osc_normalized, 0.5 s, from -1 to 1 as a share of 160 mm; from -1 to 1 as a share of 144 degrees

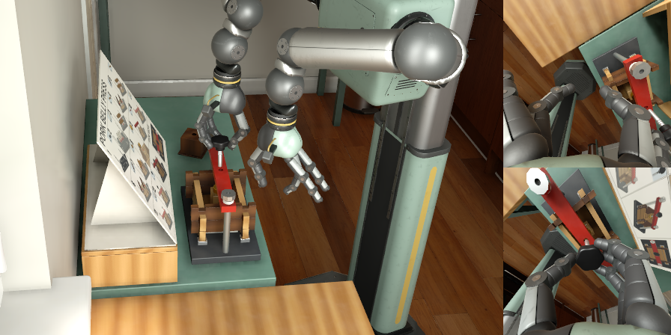R 466 44 242, 2 -2 -100, 70 -72 3, 37, tips 0 -24 144, 23 19 145, 0 30 147, -23 17 145. L 415 219 223, 0 0 -100, 67 -74 0, 38, tips 0 29 145, 23 -102 129, 0 -27 146, -23 -103 129. Base. Camera 1033 1304 1078, -38 -74 -55, -91 42 6

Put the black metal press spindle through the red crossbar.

[0.000, 0.002, -0.011, 0.000, 0.000, 0.000, 0.65, 0.000, 0.000, 0.000, 0.000, 0.000, 0.000, 0.000, 0.000, 0.000, 0.000, 0.000, 0.000, 0.000, 0.000, 0.000, 0.000, 0.000, 0.000, 0.41, 0.000, 0.000, 0.000, 0.000, 0.000, 0.000, 0.000, 0.000, 0.000, 0.000, 0.000, 0.000, 0.000, 0.000, 0.000]
